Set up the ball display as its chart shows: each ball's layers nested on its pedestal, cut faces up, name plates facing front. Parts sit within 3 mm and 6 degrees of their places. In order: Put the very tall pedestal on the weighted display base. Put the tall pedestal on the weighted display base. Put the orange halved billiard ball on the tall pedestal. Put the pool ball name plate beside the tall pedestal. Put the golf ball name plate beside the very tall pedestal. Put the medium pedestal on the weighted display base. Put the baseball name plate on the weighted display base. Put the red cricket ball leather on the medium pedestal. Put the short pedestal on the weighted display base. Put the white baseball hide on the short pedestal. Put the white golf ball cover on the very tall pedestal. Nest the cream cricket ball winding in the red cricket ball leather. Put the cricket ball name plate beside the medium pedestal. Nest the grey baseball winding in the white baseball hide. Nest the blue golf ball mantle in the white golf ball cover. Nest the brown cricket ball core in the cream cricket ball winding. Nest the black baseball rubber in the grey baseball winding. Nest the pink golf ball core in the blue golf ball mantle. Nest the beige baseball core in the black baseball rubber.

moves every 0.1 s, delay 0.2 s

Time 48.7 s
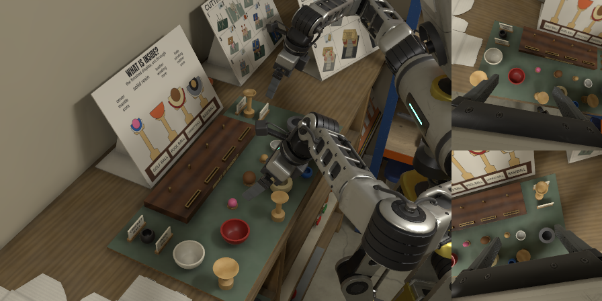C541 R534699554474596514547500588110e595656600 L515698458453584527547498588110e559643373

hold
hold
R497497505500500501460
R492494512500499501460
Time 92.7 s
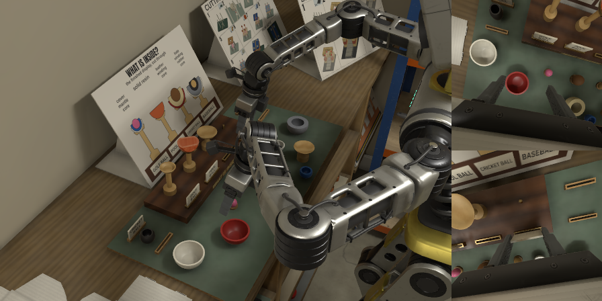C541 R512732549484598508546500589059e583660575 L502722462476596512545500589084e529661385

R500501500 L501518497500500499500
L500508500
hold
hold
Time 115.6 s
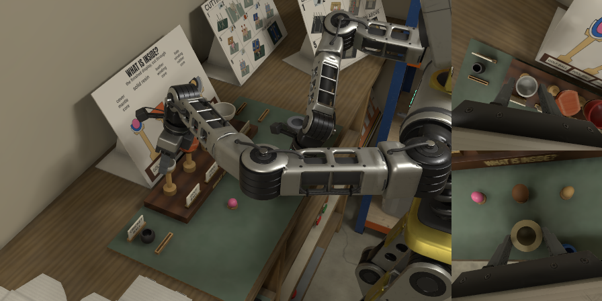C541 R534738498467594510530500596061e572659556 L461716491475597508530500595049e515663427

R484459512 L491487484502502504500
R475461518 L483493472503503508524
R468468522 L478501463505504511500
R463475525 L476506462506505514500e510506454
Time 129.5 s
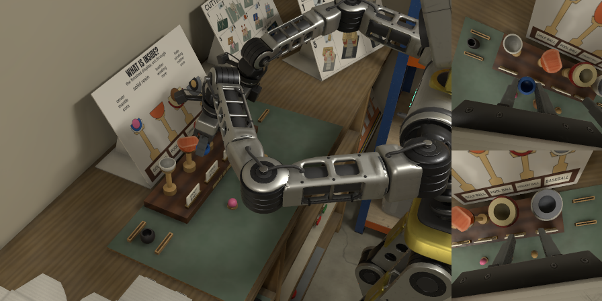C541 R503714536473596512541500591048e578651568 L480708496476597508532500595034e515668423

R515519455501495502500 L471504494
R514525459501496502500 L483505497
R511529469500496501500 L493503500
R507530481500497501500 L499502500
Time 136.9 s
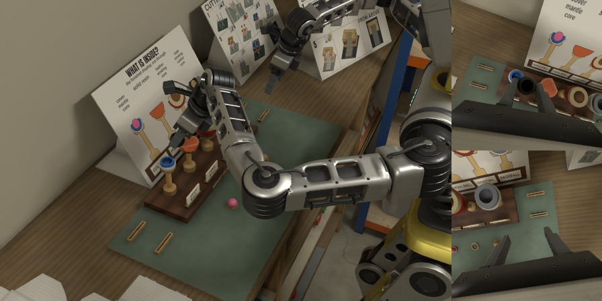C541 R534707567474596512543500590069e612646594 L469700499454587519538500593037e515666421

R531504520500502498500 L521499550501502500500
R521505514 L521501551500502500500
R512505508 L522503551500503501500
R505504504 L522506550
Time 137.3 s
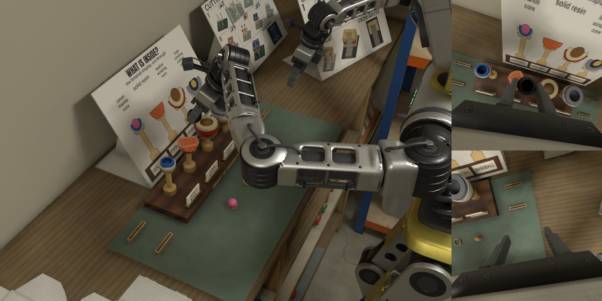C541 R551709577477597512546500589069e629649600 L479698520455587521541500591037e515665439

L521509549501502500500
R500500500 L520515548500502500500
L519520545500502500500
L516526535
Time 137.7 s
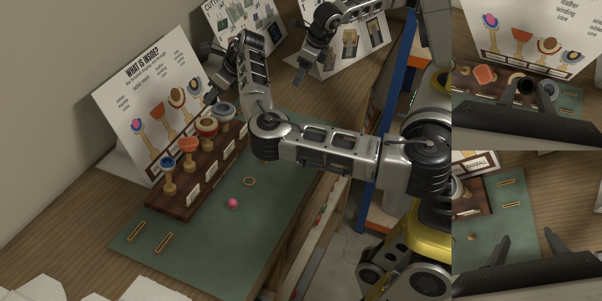C541 R554710580477597512546500589069e633650601 L489702544455587522544500590037e523665464

L510529523501501501500
L504525512
L501517504e502503504
L500508500
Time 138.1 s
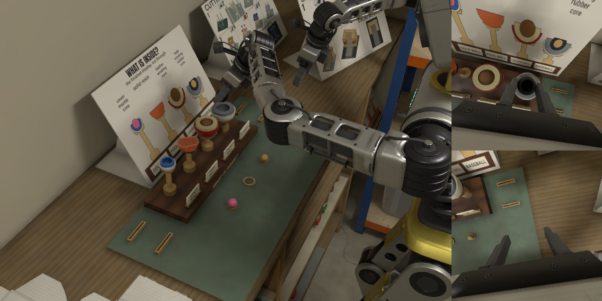C541 R554710580477597512546500589069e633650601 L495711557455587523546500589037e530669473

hold
hold
hold
L501502499
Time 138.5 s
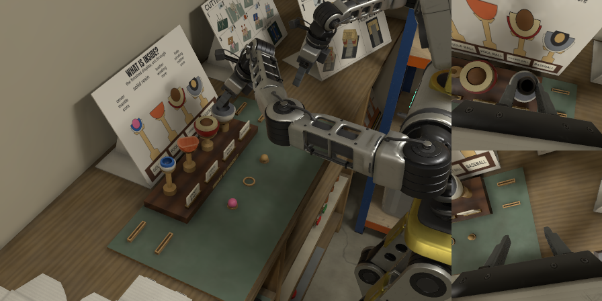C541 R554710580477597512546500589069e633651601 L496716558455586523546500589037e530670474

L501505499
L500507499499500499500
L500507500
L501506500
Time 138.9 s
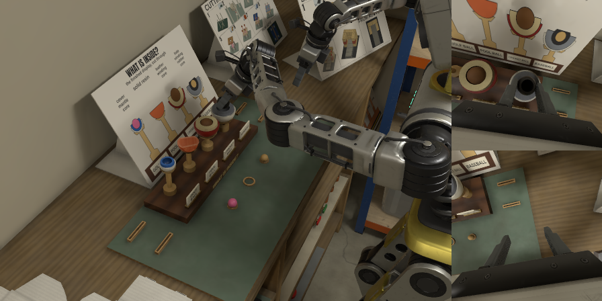C541 R554710580477597512546500589069e633651601 L496717558455586523546500589037e530670473

L500504500
hold
L500500500500500500510
L500500500500500500507
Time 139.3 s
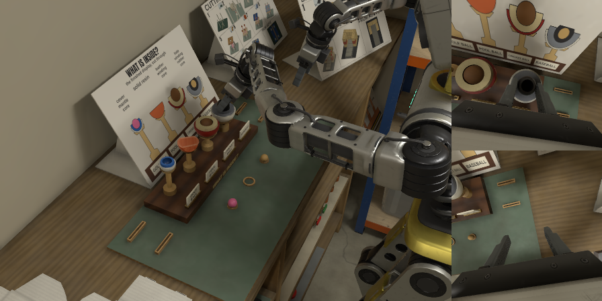C541 R554710580477597512546500589069e633651601 L496719558456587522546500589037e530671474

L500500500
hold
L500499500
L500494500
L500488499
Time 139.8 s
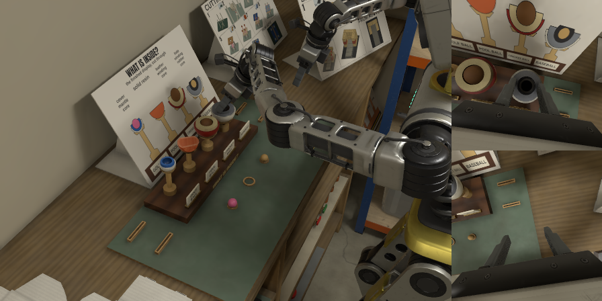C541 R554710580477597512546500589069e633651601 L496719558456587522546500589044e530671474

L501487492
L501490483500500500492
L502494469500499498500
L503497457499498497500
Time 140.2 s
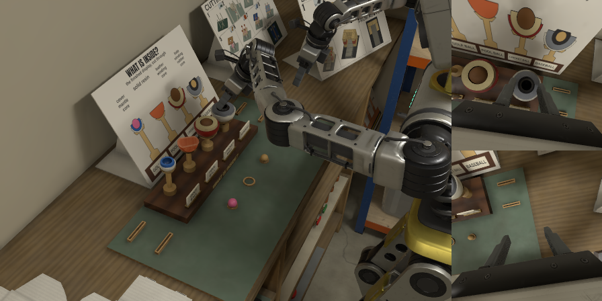C541 R554710580477597512546500589069e633651601 L496715556456587522546500589044e529670472

L504499449498497496500
L505501446498496495500
L505504445497496494500
L505506445497496493500
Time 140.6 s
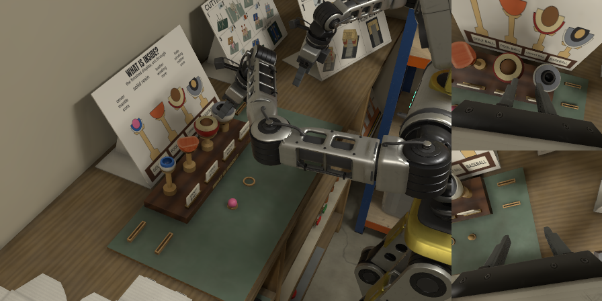C541 R554710580477597512546500589069e633651601 L497713540458588521544500590036e520671456

L506508446497496493500
L506510446497495493500
L505513447497495494500
L505516448497496494500
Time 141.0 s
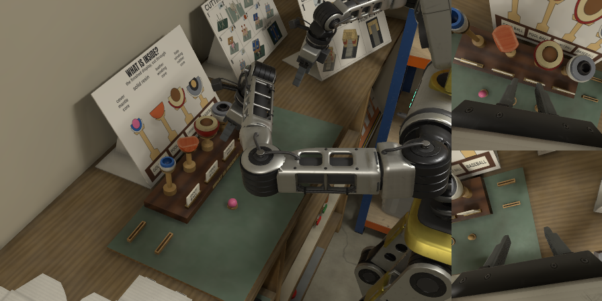C541 R554710580477597512546500589069e633651601 L499715516465592515538499592036e516673436

L505521450497497494500
L504526455498497495500
L503531467498497496500
L502532480
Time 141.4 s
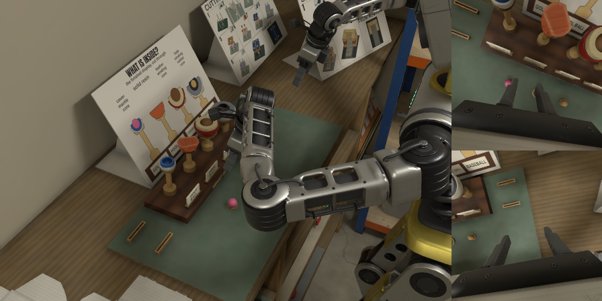C541 R554710580477597512546500589069e633651601 L501722494472595510533500594036e517676417

L501525490499499499500
L501516496
L500507499
L500502500
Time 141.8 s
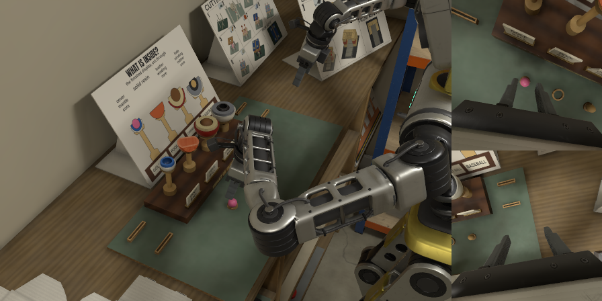C541 R554710580477597512546500589069e633651601 L501735484475597507530500595036e520681408

hold
hold
R497497494500500500465 L500507501
R493495486e487492497 L500514501
R485495473 L500516500
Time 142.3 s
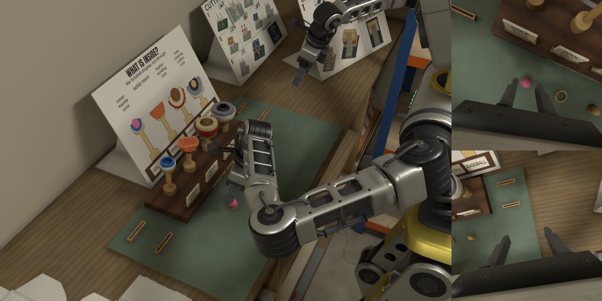C541 R554710580477597512546500589069e633651601 L501736484475597507530500595036e520681408

R479497461 L499513500
R475501454 L500510500
R474504452 L500506501
R474508452e454494478 L500503500
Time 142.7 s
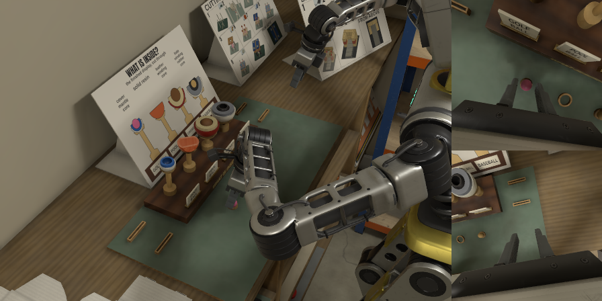C541 R548708569477597512546500589034e622647598 L501742484475597507530501595036e521683408

R474511452 L500501500500500500483
R475516453
R477522455
R479530461
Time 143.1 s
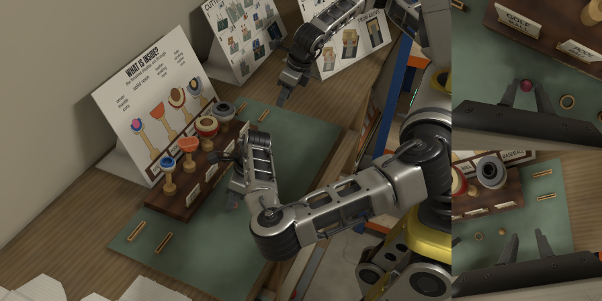C541 R536711549478597512546499589034e602645589 L501744484475597507530501595023e521684408

R482536467 L500498500500500500496
R487539477499499501500 L500493500
R493538487 L499486500
R497529495500500501500 L498474501
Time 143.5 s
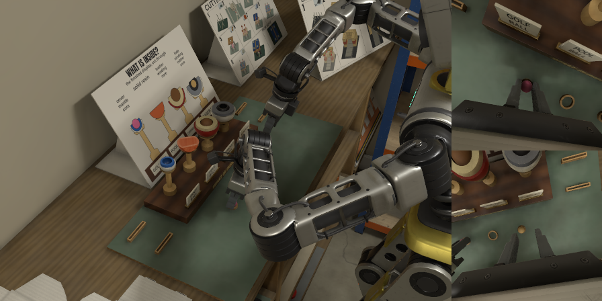C541 R526726530478597512546500589034e584655575 L501743484475597507530501595022e521684408

R499518499 L496463501
R500508500 L490456502
L483455503
L475459504
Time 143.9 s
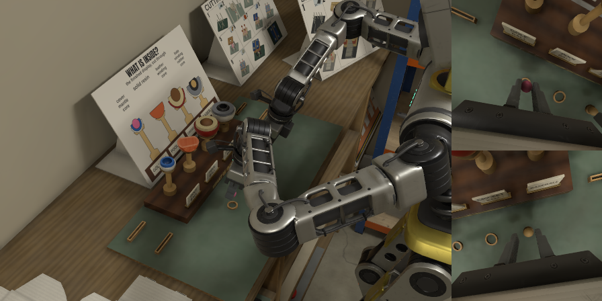C541 R525736528477597512546500589034e582659573 L500733484475597507530500595022e520680408

L468464505
L462471507
L457477508
L454485508e495486521
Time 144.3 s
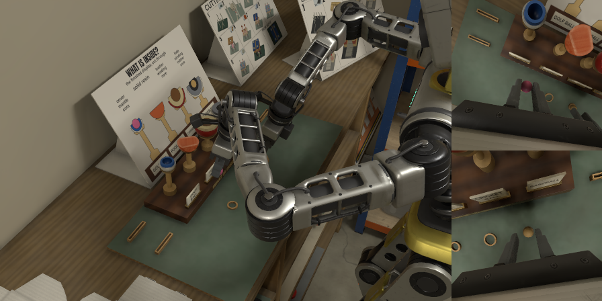C541 R525737528477597512546500589034e582660573 L490715486476597507530500595022e517672412

L454490508e496489523
L458496507e497493524
L465502506
L477505504
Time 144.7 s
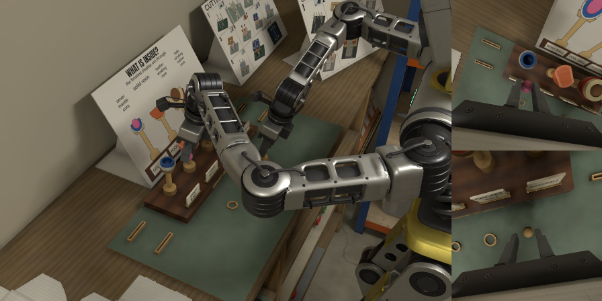C541 R525737528477597512546500589034e582660573 L472708490476597507530500595022e515667422

R500500500 L487506502
L494504500
hold
hold
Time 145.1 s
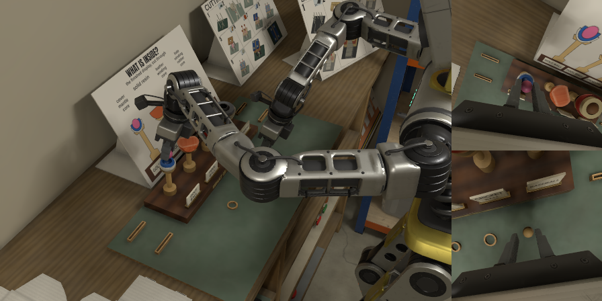C541 R525737528477597512546500589034e582660573 L461709492476597507530500595022e515666429

hold
R500507501 L501503500
R499514501e499504499 L501506499
R499515501 L500507499
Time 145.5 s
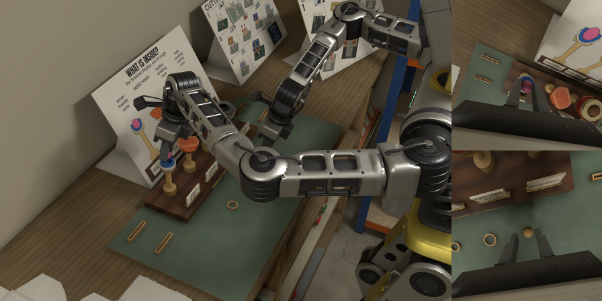C541 R525737528477597512546500589034e582660573 L460709492475597507530501595022e515666429

R500512500 L500507499
R500509500 L500506500
R500506500 L500504500501500500500
R500503500
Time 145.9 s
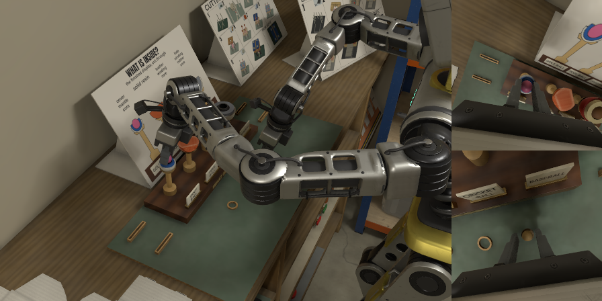C541 R525743528477597512546500589034e581662573 L461712491475597507530501595022e515667428

L500500500
hold
R500500500500500500482 L500500500500500500510
L500500500500500500508
hold
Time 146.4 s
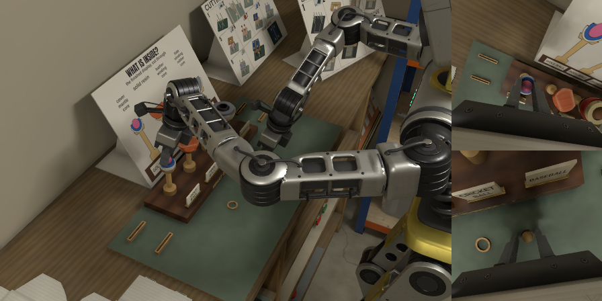C541 R525744528477597512546500589034e581663572 L461713492475597508530500595022e515668428

hold
R500499500 L500499500
R500492500500500500496 L500495500
R500483501 L501490497
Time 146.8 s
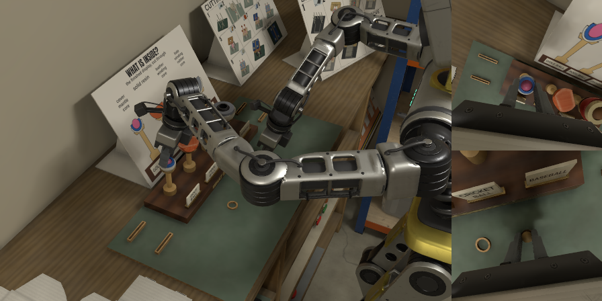C541 R525744528477597512546500589020e581663572 L461713492475597508530500595030e515668428

R497470503 L504488487
R493459507 L507490474500499500540
R486455513 L510493461500497500500
R479457520 L513496452500496500500
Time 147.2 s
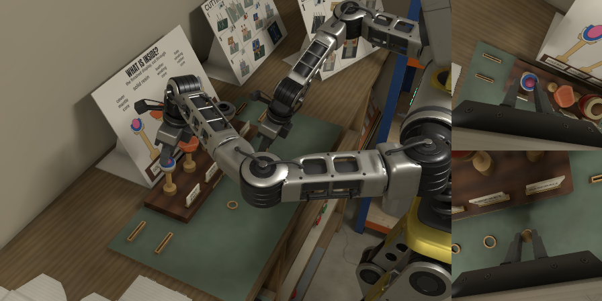C541 R524734529477596512546500589020e582659573 L462709488475597508530500595030e515667426

R472465527 L514498449500495499500
R467473531 L514499448500495499500
R464482535 L514499449500495499500
R463489535 L514501448499495499500
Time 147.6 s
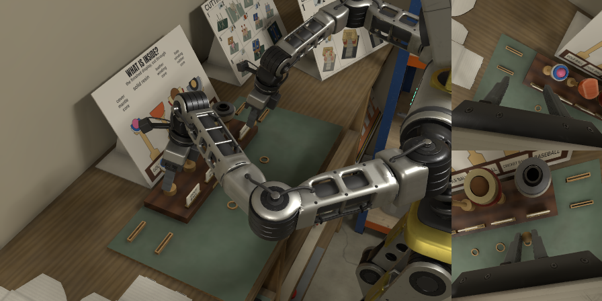C541 R512717541477597512546500589020e583652575 L467707465475596507523499597070e520667402

R466496533 L513502449499495500500
R471501528 L513502450500495500500
R480505519 L512503455
R489506511 L511504463500498499500
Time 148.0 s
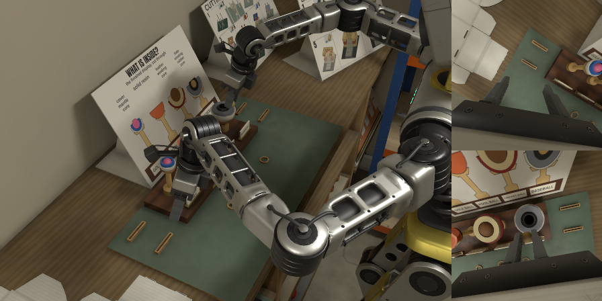C541 R500714553478597511546500589020e581653571 L472708445474596504516500599070e527667388

R495504504 L507505475
L504505486
L502504494
R500501500
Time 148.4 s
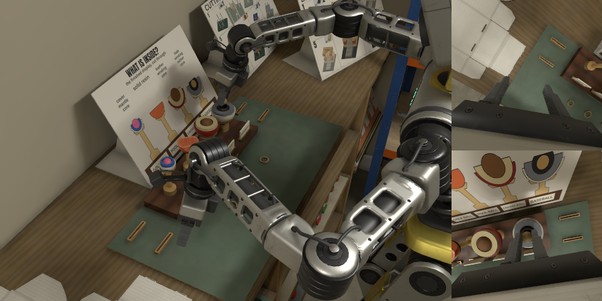C541 R495715558477597512546500589020e578656568 L476710431475597504514500599070e537665375

hold
hold
R500502501
R500504501
R500506501
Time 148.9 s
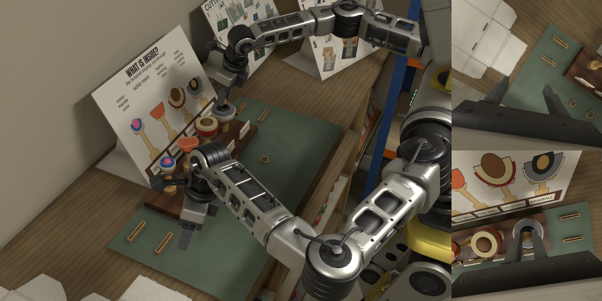C541 R495716558477597512546500589020e578656568 L476710431475597504514500599070e538665375

R500506500
R500505500
R500504499
hold
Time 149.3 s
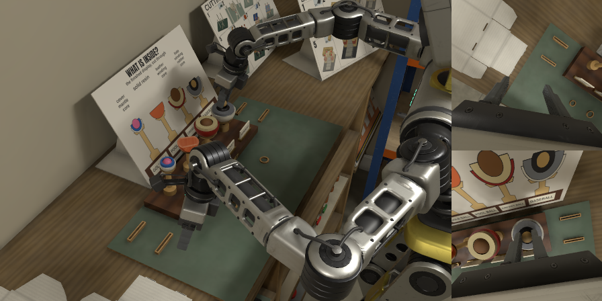C541 R495718558477597512546500589020e578657568 L476710431475597504514500599070e538665375

R500501500500500500510
R500500500500500500508
hold
hold
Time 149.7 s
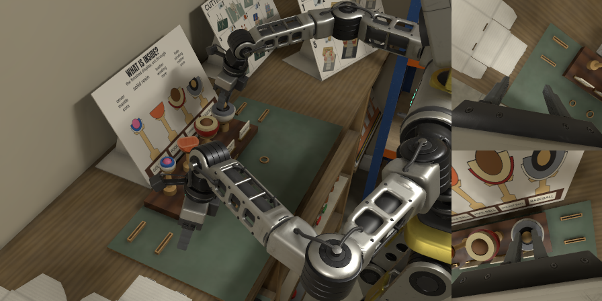C541 R495719558477597512546500589031e578657568 L476710431475597504514500599070e538665375

R500499500
R500493500
R501485500
R507474498
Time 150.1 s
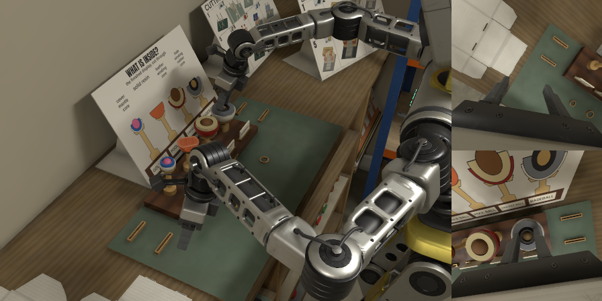C541 R495719558477597512546500589028e578657568 L476710431475597504514500599070e538665375

R515465497500500500540
R527465494500500500540
R537472492500500499530e524477523
R544482490e528479524
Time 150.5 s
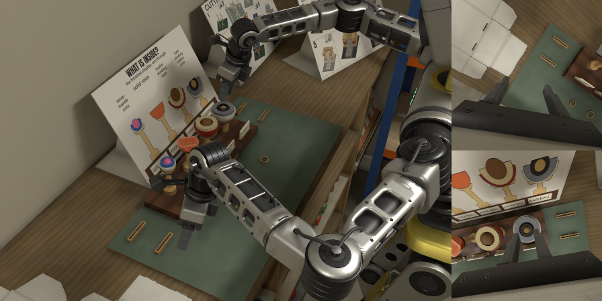C541 R498708557477596512546500589040e580652571 L476710431475597504514500599070e538665375

R546489489
R543497490
R536502492
R524506494
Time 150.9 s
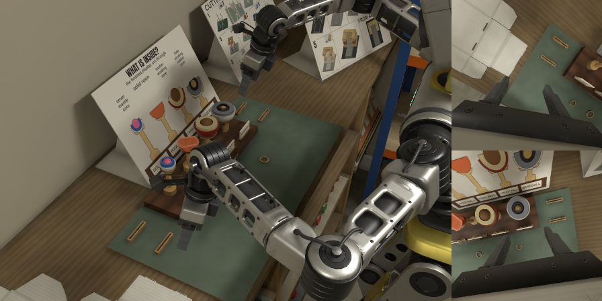C541 R518699552477596512546500589070e594642583 L476710431475597504514500599070e538666375

R513507497
R505505499
hold
hold
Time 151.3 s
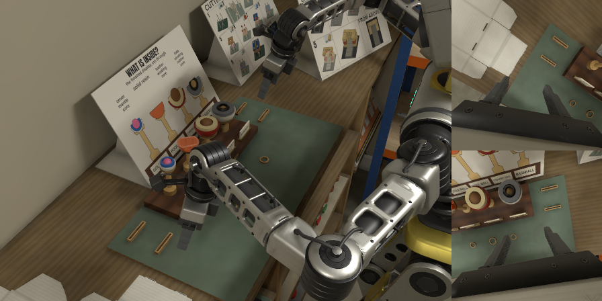C541 R527701550477597512546500589070e598642585 L476710431475597504514500599070e538666375

hold
hold
hold
hold
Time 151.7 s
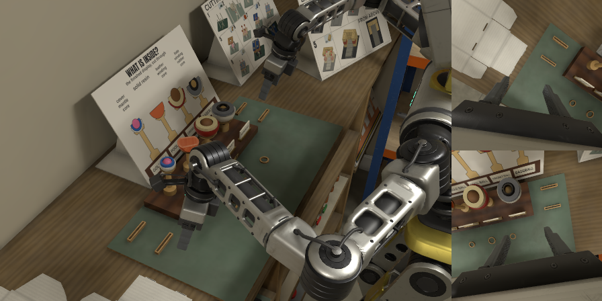C541 R527701550477597512546500589070e598643586 L476710431475597504514500599070e538666375

hold
hold
hold
hold
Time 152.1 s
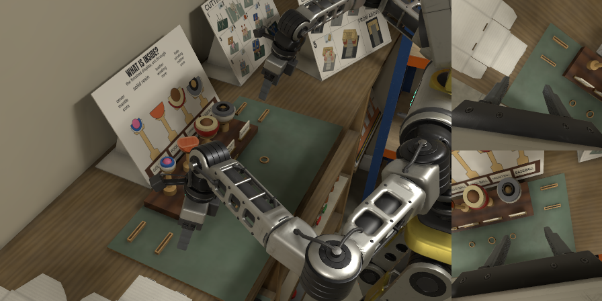C541 R527701550477597512546500589070e598643586 L476710431475597504514500599070e538666375

done
